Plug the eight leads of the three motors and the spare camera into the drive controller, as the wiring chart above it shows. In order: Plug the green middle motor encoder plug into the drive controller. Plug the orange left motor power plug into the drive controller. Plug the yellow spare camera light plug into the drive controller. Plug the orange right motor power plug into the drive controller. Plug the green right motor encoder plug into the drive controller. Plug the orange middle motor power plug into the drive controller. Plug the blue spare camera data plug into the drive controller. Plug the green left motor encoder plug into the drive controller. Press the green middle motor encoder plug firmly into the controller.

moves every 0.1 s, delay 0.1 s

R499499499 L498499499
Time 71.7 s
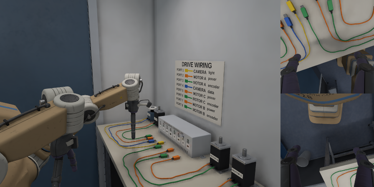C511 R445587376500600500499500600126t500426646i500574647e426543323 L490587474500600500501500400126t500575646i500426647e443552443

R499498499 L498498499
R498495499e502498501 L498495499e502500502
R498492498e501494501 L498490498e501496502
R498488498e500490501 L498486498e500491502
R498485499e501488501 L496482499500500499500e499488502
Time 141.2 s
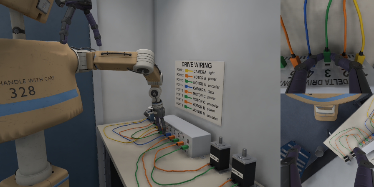C511 R457488405505600497547500589126t500426646i500574647e409447370 L529607520516599505466501594011t500513645i500486646e503507475

L503498502
L503498501
L503498501
L504498501500500499500
L506498502t500479490i500532482
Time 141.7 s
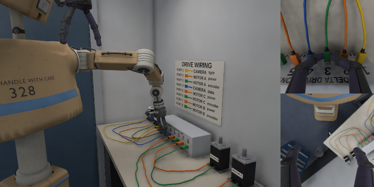C511 R457488405505600497547500589126t500426646i500574647e409447370 L531607521515599503466503594011t500513645i500486646e503507478

L507498503t500475487i500537477
L509498504t500471483i500542471
L510499504t500468480i500546466
Lt500465477i500549460
L506498502t500463473i500552454
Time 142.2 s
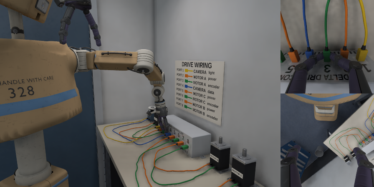C511 R456488405505600497547500588126t500426646i500574647e410447370 L533607522515599502466503594010t500513645i500486646e503507480

Lt500463473
hold
L505497501
L501497500
L498497498t500471482i500544469
L497497498t500489495i500518493
Lt500501500i500499500
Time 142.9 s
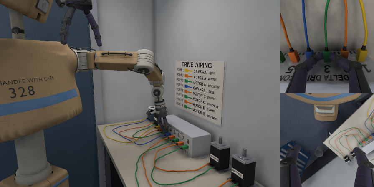C511 R457489405505600497546500589126t500426646i500574647e410447370 L533607522516599503466503594010t500513644i500486646e503507479

Lt500503500i500497500
L498498499t500503500i500496500
hold
hold
hold
Lt500499500i500499500
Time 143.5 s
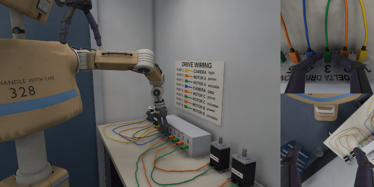C511 R457488405505600497547500589126t500426646i500574647e409447370 L533607521516599503466503594018t500517645i500482646e503507478

hold
L498497500
L497493499
L495486498
L491475494t500502500
L488465490i500499500
L486457485t500503501
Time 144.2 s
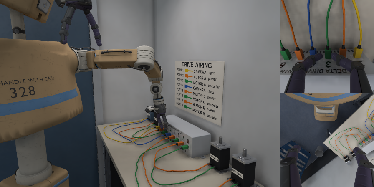C511 R457488405505600497547500589126t500426646i500574647e409447370 L530598520517599503466503594020t500518645i500481646e502500474

L485454481
L485454479t500502501
L486456480
L488462483
L489469486
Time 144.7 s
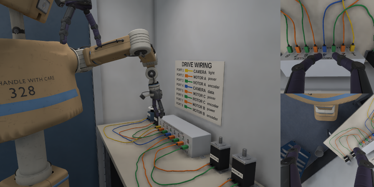C511 R457488405505600497547500589126t500426646i500574647e409447370 L524576510517598503466503594023t500520646i500480646e496484462

L492479491
L495485494
L497493497
hold
hold
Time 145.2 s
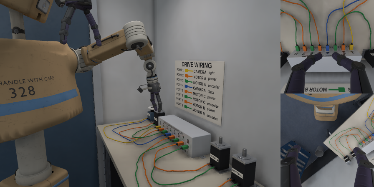C511 R457489405505600497547500589126t500426646i500574647e409447370 L522571507516599503466503594023t500520646i500480646e494480459

hold
L502501495
L506505489
L513513479501500499500
L520519471501500498500
L524523465502500498500
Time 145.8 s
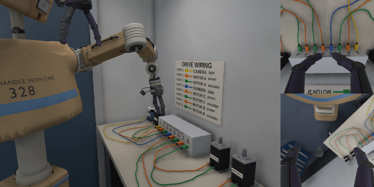C511 R457488405505600497547500589126t500426646i500574647e409447370 L527576500517598504466502594023t500520646i500480646e493484454

L527525461502499497500
L527526460
L527526461501500497500
L527526462502500497500
L526525463502500497500
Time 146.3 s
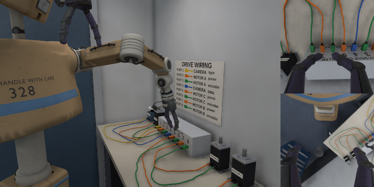C511 R457488405505600497547500589126t500426646i500574647e409447371 L542590481520598507465500594023t500520646i500480646e490496445

L522527471501500497500
L516529481501500497500
L510528492501500497500
L505523499t500495500i500504500
L502516502500500498500
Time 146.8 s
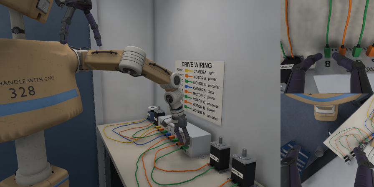C511 R457488405505600497547500589126t500426646i500574647e409447371 L550604472523597509465500594022t500519646i500481646e491506446

L500509501t500495500i500504500
L499503500t500495500i500504500
Lt500501500i500504500
Lt500492497i500511496
Lt500476487i500533481
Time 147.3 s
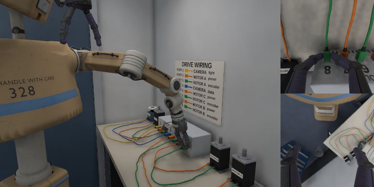C511 R457488405505600497547500589126t500426646i500574647e409447370 L551607472524597509465500594014t500515646i500485647e492509446

L500498501499500504500t500463475i500548461
L501496501497500508500t500461471i500551455
L503496502497500507500
L504496502t500462473
L505497502t500463474
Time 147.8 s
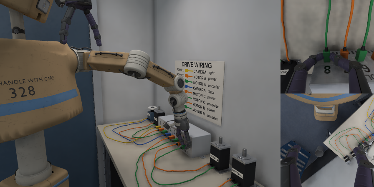C511 R456488405505600497547500589126t500426646i500574647e409447371 L551607472515599506465500594009t500512644i500486645e496508453

L505497502
L505498502
hold
hold
L501497500
L497497499t500471482i500543469
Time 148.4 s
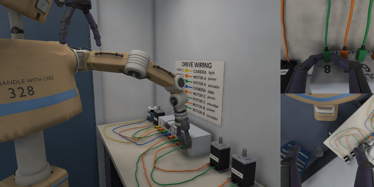C511 R456488405505600498547500589126t500426646i500574647e410447371 L551607472515599506465500594009t500512644i500486645e496509454

L497497499t500489495i500517493
L497497499t500501500i500499500
Lt500503500i500497500
Lt500503500i500497500
hold
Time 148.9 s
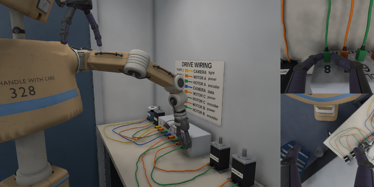C511 R457488405505600497547500589126t500426646i500574647e409447371 L551607472516599506465500594016t500516645i500483646e495508452

hold
Lt500501500i500499500
L498497500t500502501i500498500
L496492499t500503501
L493485499t500503501
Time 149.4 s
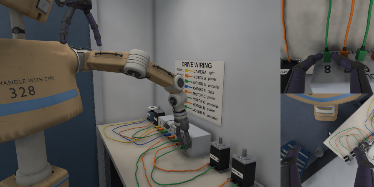C511 R457488405505600497547500589126t500426646i500574647e409447371 L551607472516599506465500594020t500518645i500481646e495507451

L487472502i500499501
L481462507
L475457514
L471457520
L470457523
